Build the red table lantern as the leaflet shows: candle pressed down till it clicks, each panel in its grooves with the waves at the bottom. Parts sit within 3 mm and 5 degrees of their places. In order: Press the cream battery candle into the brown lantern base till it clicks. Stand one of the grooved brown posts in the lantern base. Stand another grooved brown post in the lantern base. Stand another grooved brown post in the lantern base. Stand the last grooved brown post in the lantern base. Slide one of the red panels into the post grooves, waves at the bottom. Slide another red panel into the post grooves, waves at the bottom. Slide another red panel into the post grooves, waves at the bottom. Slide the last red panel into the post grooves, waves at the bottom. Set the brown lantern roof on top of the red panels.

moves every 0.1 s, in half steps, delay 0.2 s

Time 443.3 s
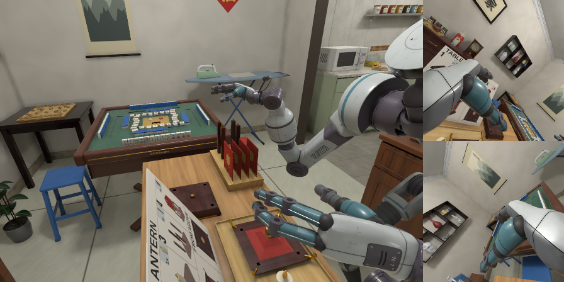C526 R507569509404510475474490596119t521486652i530630654m506630655e615670513 L535571328460513591591518538119t521513652i530370654m506370654e652661282

hold
R500498500e496502491 L500496500
R500490500e486502471 L500488500e507484490
R500480500e478496454 L500480500e514468482
R502470499e478488451 L502470499e515460484
R503464500e479478453 L503464500e512454486
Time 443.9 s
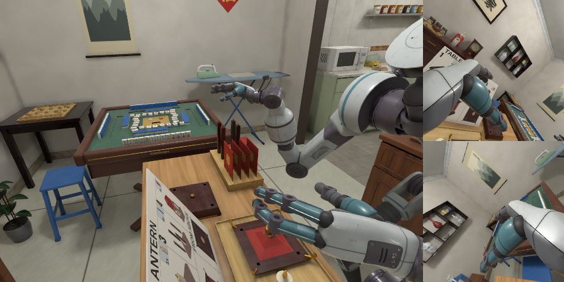C526 R507568509404510475474490596119t521486652i530630654m506630655e614670511 L535569329460513591591518538119t521513652i530370654m506370654e652659281

R501456502e475470454 L501456502e509448486
R500450500e469464458 L500448500e505444484
R499448498e471460464 L499448498e504444485
R499452498e479460468 L500452500e504448489
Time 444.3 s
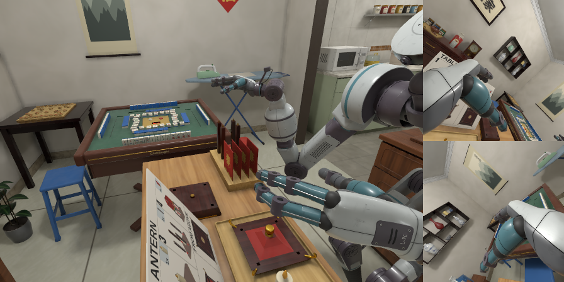C526 R507559509404510475474490596119t521486652i530630654m506630655e609665501 L536560329460513591591518538119t521513652i530370654m506370654e654649277

R500456500e487462470 L500456500e507452492
R501458502498500501500e490462473 L500458500500500503500e508454494
R500456500e488462474 L500458500e506454495
R500456500e488460474 L502456499e504454495
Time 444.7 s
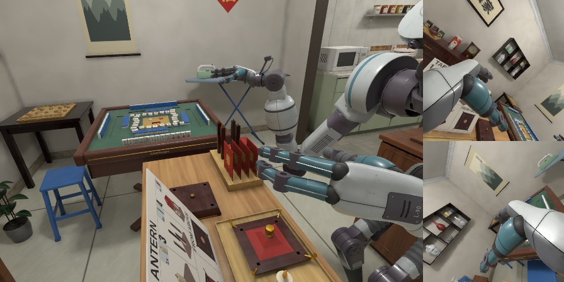C526 R507548509404510475474490596119t521486652i530630654m506630655e603656493 L536549329460513591591518538119t521513652i530370654m506370654e655637275

R500458500e492460476 L502458499e505454496
R500458500e492460476 L501458502e504452495
R500456500e488458474 L501454502e502450493
R500458500e492458473 L500456500e504452495
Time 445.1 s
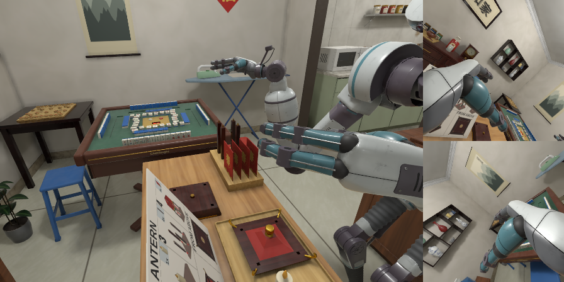C526 R507538509404510475474490596119t521486652i530630654m506630655e601648488 L536540328460512591591519538119t521513652i530370654m506370654e656627274

R500458500e494458475 L499458498e505452496
R500458500e496458475 L500458500e506454498
R502456499e498456474 L502456499e506452498
R502456499501500502500e498456471 L503456500e507450500
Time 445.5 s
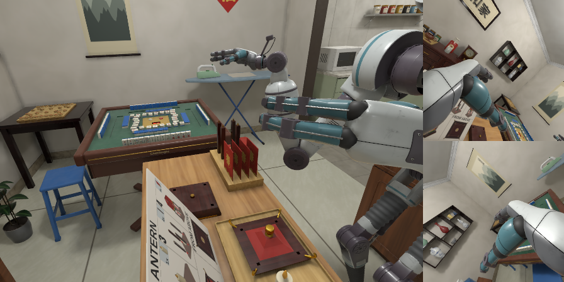C526 R507529509404509474474490596119t521486652i530630654m506630655e599638483 L536530329460512591591519538119t521513652i530370654m506370654e657616273

R500458500e500456470 L501456502e507450500
R501456502e497452470 L500456500e507448500
R501454502e496448468 L500456500e509448498
R500458500e500450467 L500458500e510448500
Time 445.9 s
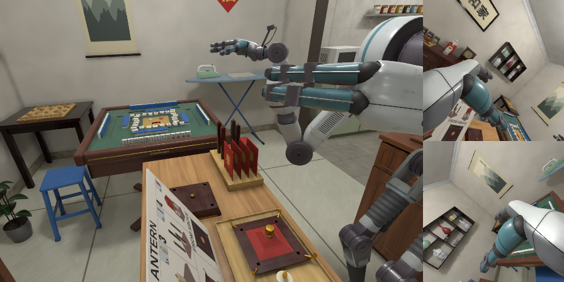C526 R507519509404509474474490596119t521486652i530630654m506630655e598628477 L536520329460512591591519538119t521513652i530370654m506370654e658606272

R500464500e508452467 L500462500e512450503
R500462500e507450462 L500460500e514448502
R500462500e507448457 L500464500e515448504
R499472498e516450455 L499474498e519452506
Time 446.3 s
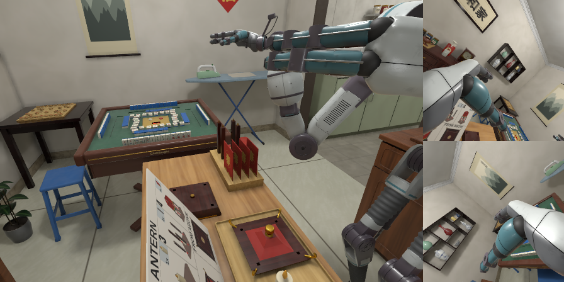C526 R507510509404509474474490596119t521486652i530630654m506630655e598617470 L536511329460512591591519538119t521513652i530370654m506370654e661594273

R498484497500500497500e522458456 L497486500e522460509
Re514472462 L497496500500500497500e515474504
R497504500 L497504500e509490498
R494508499 L496506498
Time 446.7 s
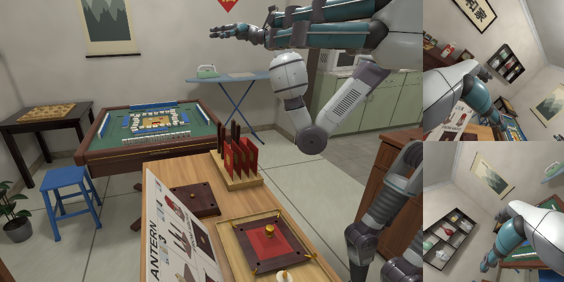C526 R507504509404510474473490596119t521486652i530630654m506630655e601607460 L536506329460512591591519537119t521513652i530370654m506370654e665584274

R497496500500500500500e490496493
Re490492493
hold
L503502500499498498500t500499501i500501501m500502500
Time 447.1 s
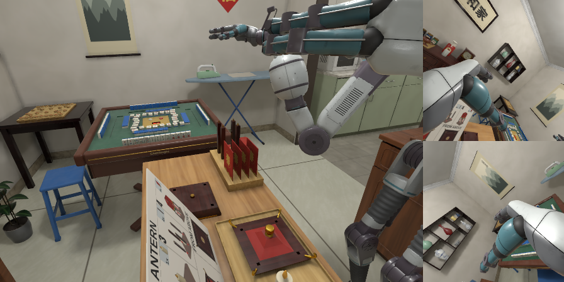C526 R506506509404510474473490596119t521486652i530630654m506630655e602606457 L535507328460512591591518537119t521513652i530370654m506370654e666583274

L504526499494494495500t500495501i500505501m500505500
L508554497487488492500t500492501i500508501m500508500
L512578496482484489500t500489501i500509500m500510500
L515590496479480486500t500489501i500505499m500511500
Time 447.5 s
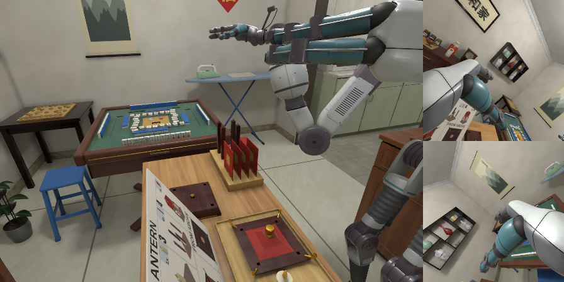C526 R506506509404511474473490596119t521486652i530630654m506630655e602605457 L536512328458517589590517540116t522511652i530376655m506373654e667583273

L515596496478480481500i500503498m500511500
L512598496478480481500i500504499m500511500
L509598496478480481500t500498498i500507499m500511500
L510600497480482480500t500495499i500509500m500511500
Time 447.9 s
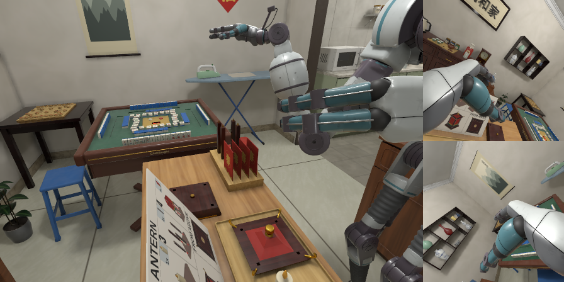C526 R507505509404510474473490596119t521486652i530630654m506630655e602605457 L538533326448535578585513550091t522498655i530385655m506387654e679585273

L510598497479482478500t500492500i500510500m500511500
L510598497479482478500t500490500i500510500m500505500
L509600496482480479500t500489500i500510500m500504500
L509600496483480478500t500490500i500505500
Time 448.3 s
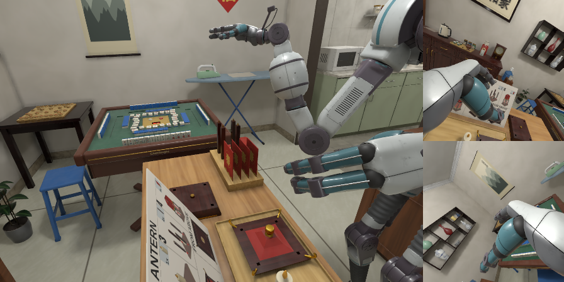C526 R507505509404510474473490596119t521486652i530630654m506630655e602605457 L541556325445554564579510560073t522492653i530396655m506401655e686590277

L510600497482482476500t500499500m500502500
L508600497482484476500t500489499i500509499m500506499
L508602497484482475500t500499500i500501500m500501500
L508602497484482475500t500495500i500503500m500501500e491520524
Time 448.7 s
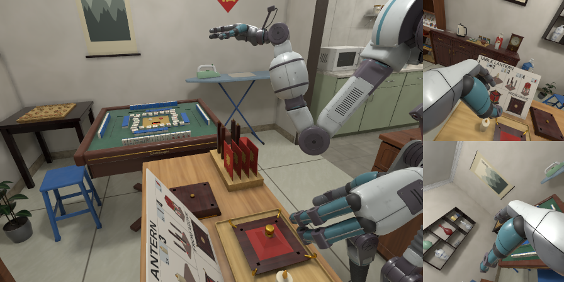C526 R507505509404510474473490596119t521486652i530630654m506630655e602605457 L543579323447570548571506570059t522483653i530403655m506404654e689595283

L508600497484484475500t500503500i500496500m500497500e488516521
L505594496486484475500m500498500e486516525
L505578496490486480500e485516524
L503560498492490483500e488512517
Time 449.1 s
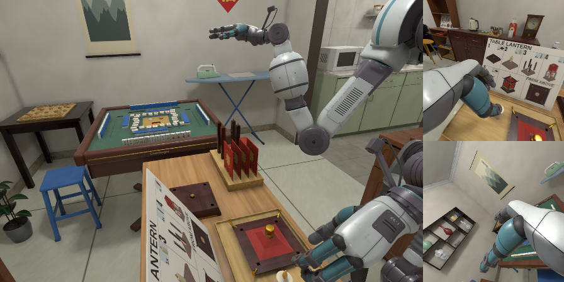C526 R507505509404510474473490596119t521486652i530630654m506630655e602605457 L545602322456584533562502578053t522479653i530405654m506405654e688600288

L503538500494494489500
L500510500
hold
hold
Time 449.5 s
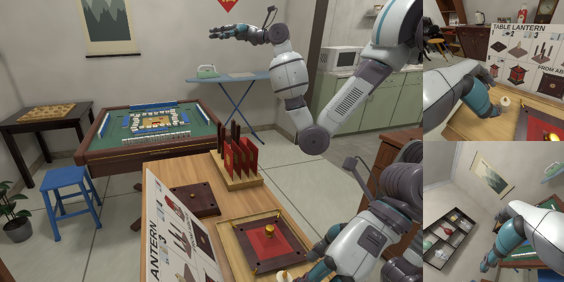C526 R507505509404510474473490596119t521486652i530630654m506630655e602605457 L546613321462589526557500582056t521481653i530404654m506404654e686603293

hold
hold
L493512508
L485526514
L479540518
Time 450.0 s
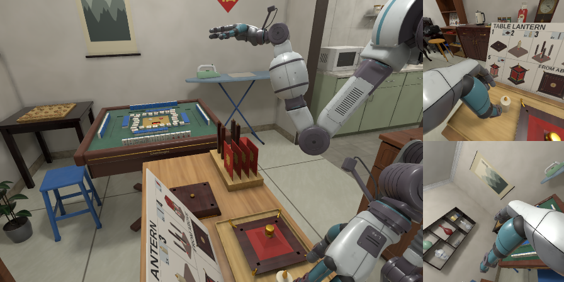C526 R507505509404510474473490596119t521486652i530630654m506630655e602605457 L546613321463589526557500582056t521481653i530404654m506404654e686603293

L474548519
L475550516
L476544515t500498500i500501500m500501500e490510517
L486530511t500494500i500505500m500505500
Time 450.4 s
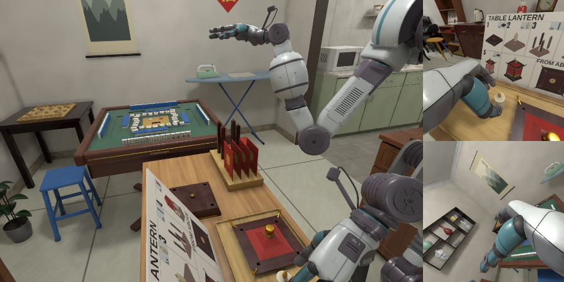C526 R507505509404510474473490596119t521486652i530630654m506630655e602605457 L542623325463589526557500582056t521481653i530404654m506404654e684606298

L492518506
L495508504i500504500m500505500
Lt500496500i500504500m500505500
Li500504500
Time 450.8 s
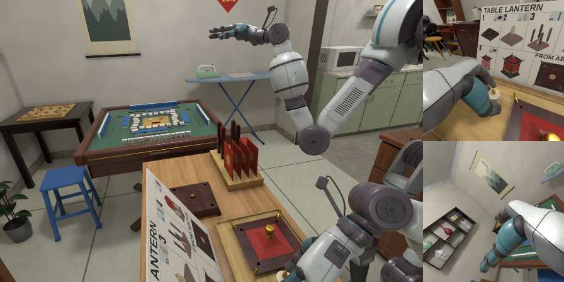C526 R507505509404510474473490596119t521486652i530630654m506630655e602605457 L539629327463589526557500582047t522476653i530408654m506408654e682607301

Lt500496500i500504500m500504500
Lt500496500i500504500m500504500
Lt500496500i500504500m500504500
Lt500496500i500504500m500504500
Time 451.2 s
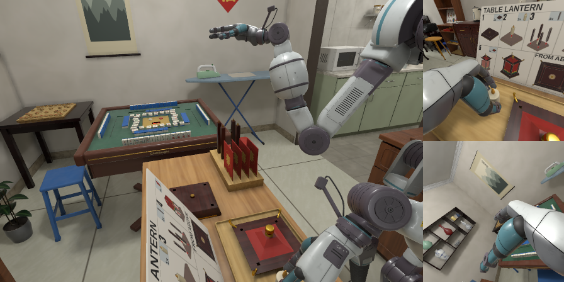C526 R507505509404510474473490596119t521486652i530630654m506630655e602605457 L538629327463589526557500582038t522472653i530413654m506413654e682607301

Lt500496500i500504500m500504500
Lt500499500i500499500m500504500
Li501500500m500499500
Lt501487497i500508498m500503499
Lt502473492i500517495m500507497
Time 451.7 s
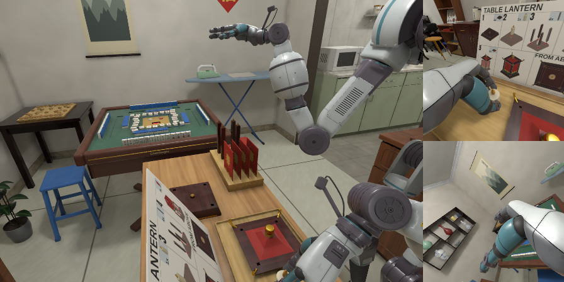C526 R507505509404510474473490596119t521486652i530630654m506630655e602605457 L538629327463589526557500582031t522469654i530416655m506418655e682607301

Lt503466488i499522493m500512496
hold
L500498500t503468489i499522493m501512496
L500488500
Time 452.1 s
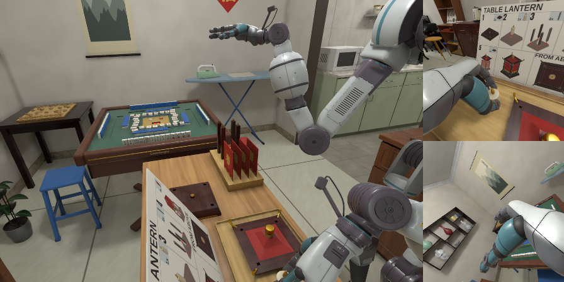C526 R507505509404510474473490596119t521486652i530630654m506630655e602605457 L539629327463589526557500582027t522465653i530418654m505418654e682607301

L500474500
L498456507
L492448519
L478456547e449502519
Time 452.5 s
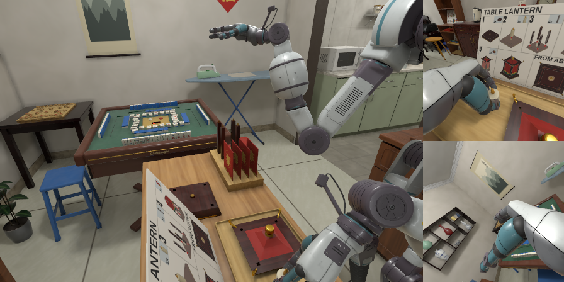C526 R507505509404510474473490596119t521486652i530630654m506630655e602605457 L539626327463589526557500582027t522465653i530418654m506419654e681607301

L463470573e433508538
L452476586e427512553
L452482589e426512558
L451486587500502500500e429508559
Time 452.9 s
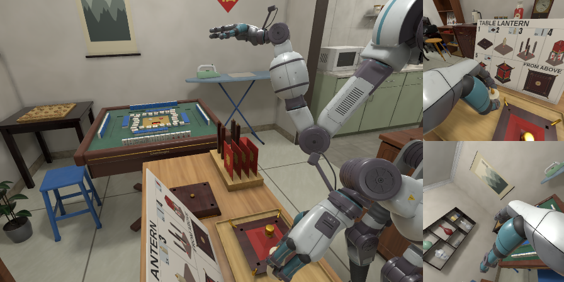C526 R507505509404510474473490596119t521486652i530630654m506630655e602605456 L534617336462589526557500582027t522465653i530418654m506419654e671608305

L449486586e430504560
L447486583e430498563
L445492584e431492557
L444492585e422476529
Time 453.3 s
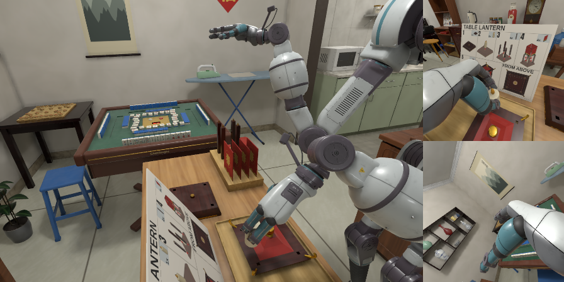C526 R507505509404510474473490596119t521486652i530630654m506630655e602605457 L523613356463589526558500582027t522465653i530418654m506419654e655610318

L443494583500502500500e415462507
L439496579e417460513
L438498577e427470540
L436500578e437478560
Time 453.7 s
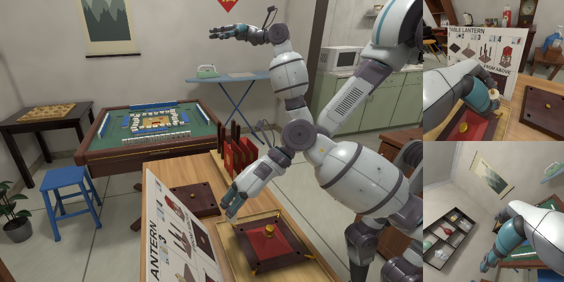C526 R507505509404510475473490596119t521486652i530630654m506630655e602605457 L511612374463589526558501581027t522465653i530418654m506419654e638605326

L436504578e441478567
L434504575e443476568
L434506572e446472568
L436508568e447464555
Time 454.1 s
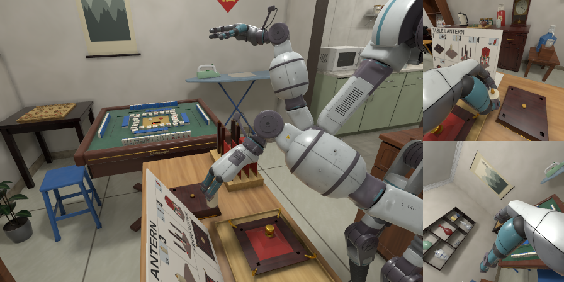C526 R507505509404510475474490596119t521486652i530630654m506630655e602605456 L496612391463589526558500581027t522465653i530418654m506419654e623599337

L443508558e443454531
L462512539e459462509
L480514517e476478498
R502498499 L492510506e487488490
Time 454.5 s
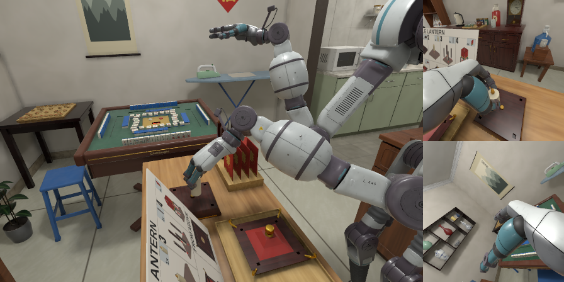C526 R507505509404510475474490596119t521486652i530630654m506630655e602605456 L483614406463589526558500581027t522465653i530418654m506419654e611591349

L497504502e490490487
L498502501
hold
L500502500502502499500
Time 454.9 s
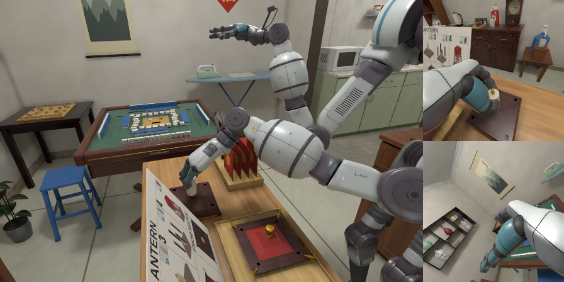C526 R507505509404510474473490596119t521486652i530630654m506630655e602605457 L480616409463589526558501581027t522465653i530418654m506419654e606587348

hold
hold
hold
L501506504
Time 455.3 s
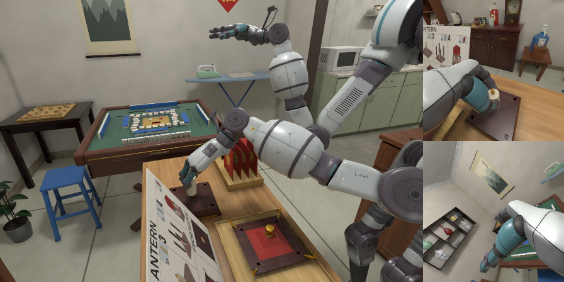C526 R507505509404510474473490596119t521486652i530630654m506630655e602605457 L479616409464589527559500581027t522465653i530418654m506419654e606587347

L502512506
L501514504
L500512503
L501514502
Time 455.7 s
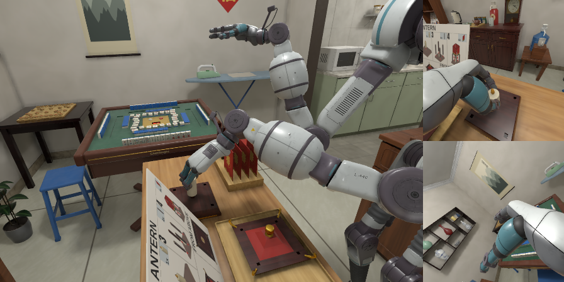C526 R507505509404510474473490596119t521486652i530630654m506630655e602605457 L480618409464589527559500581027t522465653i530418654m506419654e607587348

L500514500
L500514500
L500514500
L502516499m501512495
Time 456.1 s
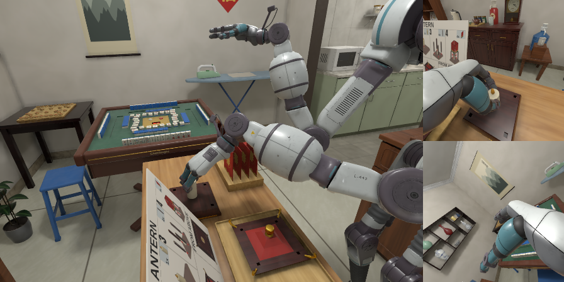C526 R507505509404510474473490596119t521486652i530630654m506630655e602605457 L480621410464589527559500581027t522465653i530418654m506419654e607588348

L500518500
L500524500
L500526500
L499526498t503467488m500511496
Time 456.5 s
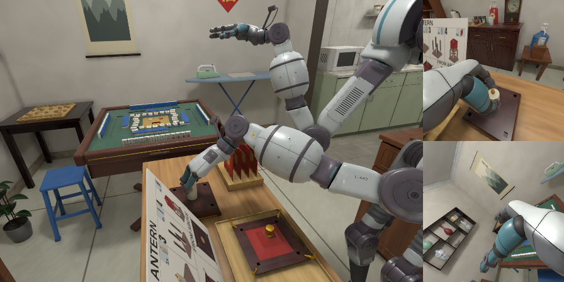C526 R507505509404510474473490596119t521486652i530630654m506630655e602605457 L480622410463589527559500581026t522466653i530418654m506419654e608588349

L499524498
L499514498e498498497
L499506498
L499500498
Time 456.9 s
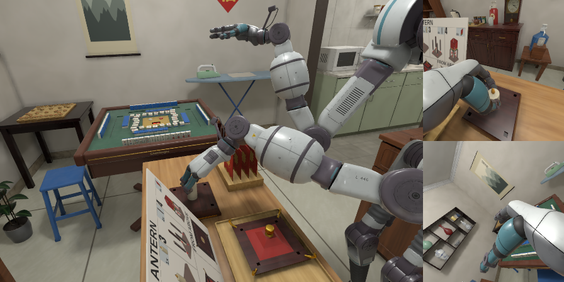C526 R507505509404510474473490596119t521486652i530630654m506630655e602605457 L480623410463589527559500581026t523465653i530418654m506419654e608589349

L499494498
L500494500500498500500
L500494500
hold
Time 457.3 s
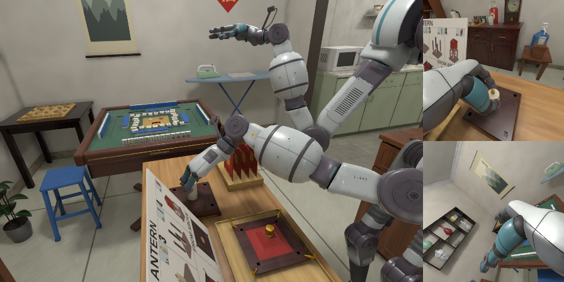C526 R506505509404510474473490596119t521486652i530630654m506630655e602605457 L480622410464589527559500581027t522466653i530418654m506419654e608588348

hold
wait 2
L502498499
L503500500t503475492i500516495m501508497
Lt501491498i500506499m500503499
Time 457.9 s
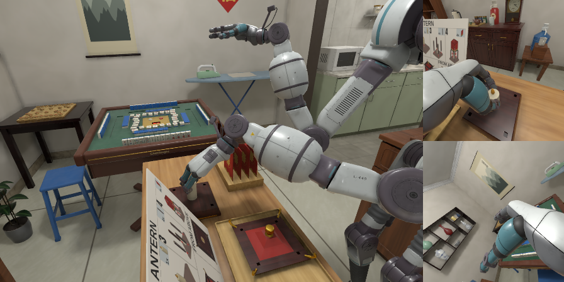C526 R506505509404510474473490596119t521486652i530630654m506630655e601605457 L479622410463589526558500581027t522465653i530418654m506419654e608588349

Lt500501500i500499500m500499500
hold
hold
Lt500500499i500500499m500499500
Lt500503500i500498500m500497500
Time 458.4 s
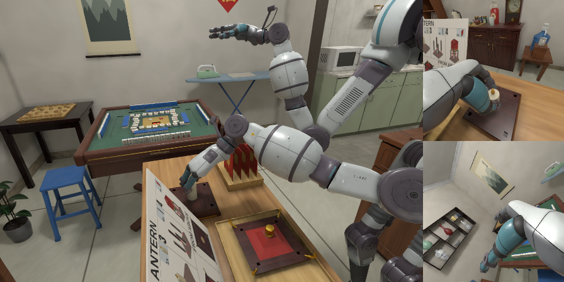C526 R507505509404510474473490596119t521486652i530630654m506630655e602605457 L480622410463589526558500581031t522468653i530416655m505417654e608588349

Lt500508500i500493500m500493500
Lt500510500i500489500m500490500
Lt500510500i500489500m500490500
Li500494500
Li500499500
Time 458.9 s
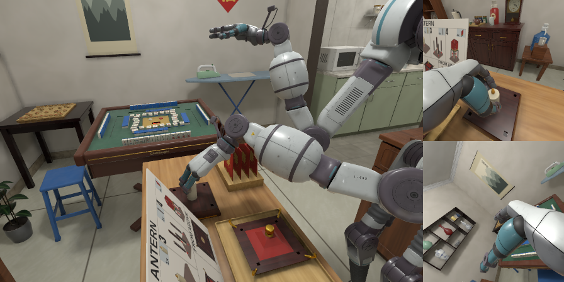C526 R507505509404510474473490596119t521486652i530630654m506630655e602605457 L480622410463589526558500581045t522474653i530409654m505410654e608588349

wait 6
Rm500499500
Ri497500500m500482500
Ri494500500m500450485
Ri493500499m502434457
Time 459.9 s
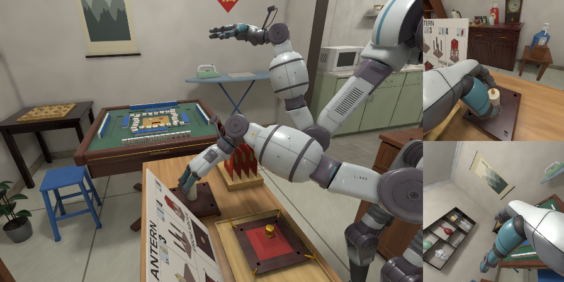C526 R507505509404510474473490596119t521486652i530630654m506630655e602605457 L480622410463589526558500581057t521480653i530403654m505403654e608588349

Ri495500499m503448443
Rm503476457
hold
Rm500499494
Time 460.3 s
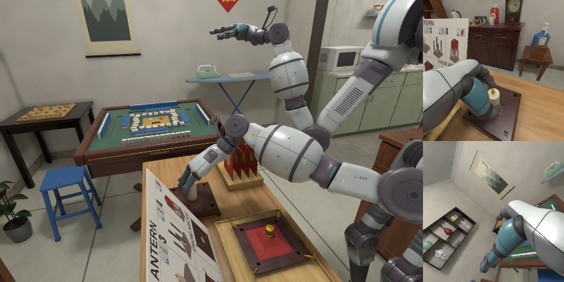C526 R507505509404510474473490596088t521486652i523629653m507561614e602605457 L480622410463589526558500581057t521480653i530403654m505403654e608588349

hold
hold
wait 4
R501518502501492494500t500501500i499492502e519514551 L510476493
R501536504503482488500t500505501i499488502e543524603 L521452484
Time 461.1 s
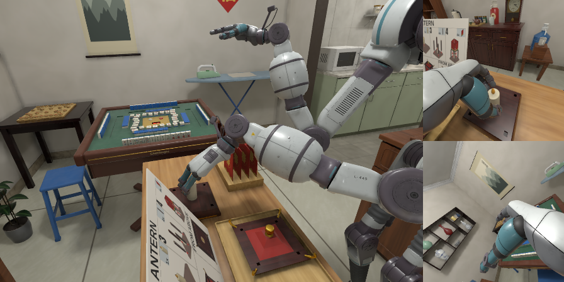C526 R507505509404510474473490596085t521486652i522629653m508555593e602605457 L480622410463589526558500581057t521480653i530403654m505403654e608588349

R504550509504476482500t500508501i500486501e563524640 L528438481
R507556510506472481500t500509501i500488500e565516636 L530434480
R505562506507468480500t500510500i500490500e558510607 L536442471500504500500
R501562504507468480500t500510500i500490500 L539450455500506500500
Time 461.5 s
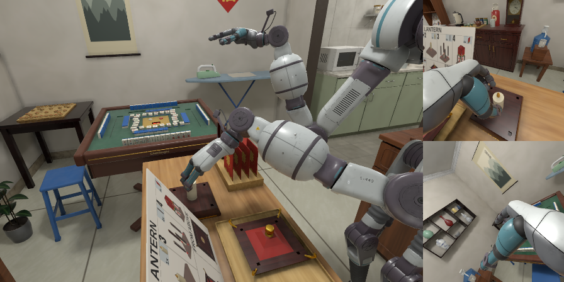C526 R507512509408518465463491592074t522491653i521617655m508555593e610609475 L483613407463589526558500581057t522480653i530403654m505403654e609588344

R501560502510468480500t500511500i500490500 L546464435503510500500e532508423
R502562503513468480500t500511500i500489500 L554484422503516500500e551514404
R501560504511468482500t499511500i500489500 L559490415501518502500e561514399
R502560506512468483500t500511500i501489500 L560488417504516502500e565510401
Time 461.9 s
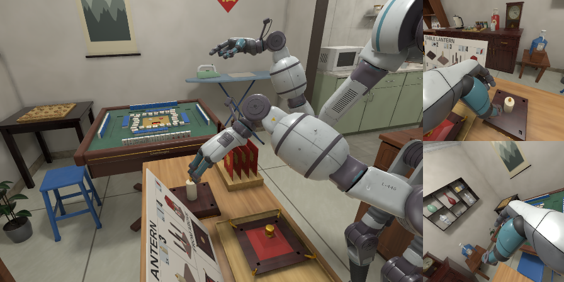C526 R508527509422534447442493581055t522504653i521603654m508555593e621610494 L492603398463588529562501579057t522480653i530403654m505403654e613589332

R501562504515468484500t500511500i501490500 L560490417504516502500e571504401
R500562503515468484500t500511500i500496500 L560492417503518500500e574498402
R500560503516468485500t500510500i500496500 L559488415504518502500e575490403
R500562503516470485500t500499500i500499500 L559492415504518502500e581486404
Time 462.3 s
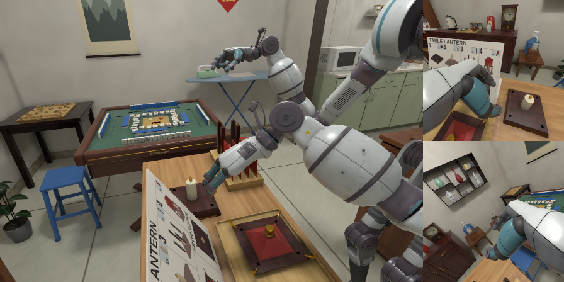C526 R509541510442549435423494564034t521518653i522590654m508554593e628608507 L505600381465587534571501570057t522480653i530403654m505403654e627592311

R500560503518470487500t500505499i501490499m500500498 L559488415504518502500e582478406
R500560500517470490500t500501500i500499500m500499500 L560488417504518502500e583470407
R500562500518470491500t500504500m500500501 L560492417504518502500e585464411
R500560500520470490500t500501500i500501500m500500501 L557490419504516502500e584458419
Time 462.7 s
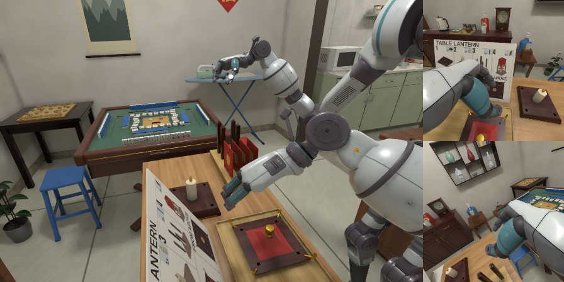C526 R510555510464562431410496544026t521524653i523586654m508554593e632604518 L518598363468586541580501560057t522480653i530403654m505403654e644589290

R500558500521470492500t501513498i502488498m500500497 L546490435503514500500
R500560500520470493500t500501500i500501500m500500499 L534494452503510500500
R499564498520470493500t500502500i500501500 L520500473
R499558498519470496500t499496501i498508501m500500502 L506498488502502499500
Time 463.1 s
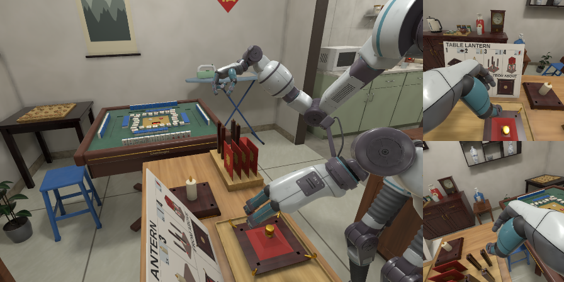C526 R511568510484574435402498521018t522530653i523582654m509554592e634600526 L530595347472584546586501551057t522480653i530403654m505403654e661581273

R500546500516476498500i499504501e496488515 L500500497
R500534500512482499500
R502520499507490500500 L502500499
R502508499
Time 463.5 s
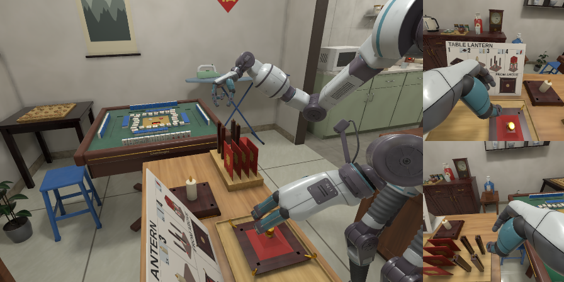C526 R512581510500583444400500500019t521530653i522586655m509554593e634596532 L533595343474584547587500549057t522480653i530403654m505403654e666578270

R500502500502498499500
hold
R498500501500500500500
R500502500
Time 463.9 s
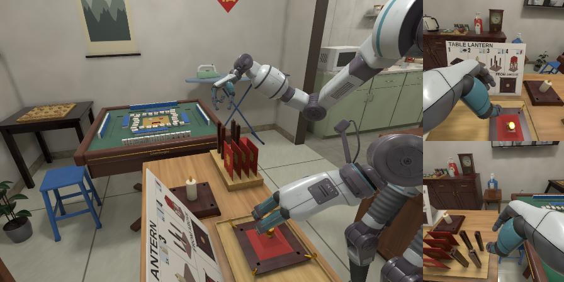C526 R512584510503585447400500494020t521530653i522587655m509554593e634595533 L533595343474584547587500549057t522480653i530403654m505403654e666578270

R503500498
R514500485503494500500
R526504471506486501500
R534504459507480502500
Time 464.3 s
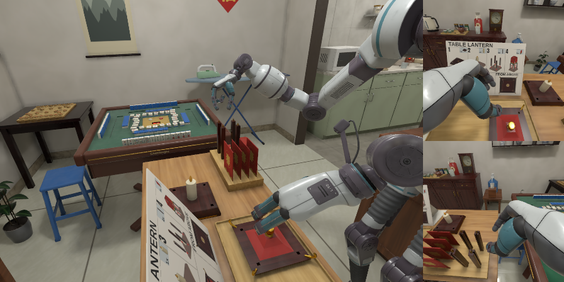C526 R512584510503585447400500494020t521530653i522587655m509554593e634595533 L533595343474584547587500549057t522480653i530403654m505403654e666578270

R539504455507478502500
R535504461506482501500
R526504471504486499500
R515502484502490499500
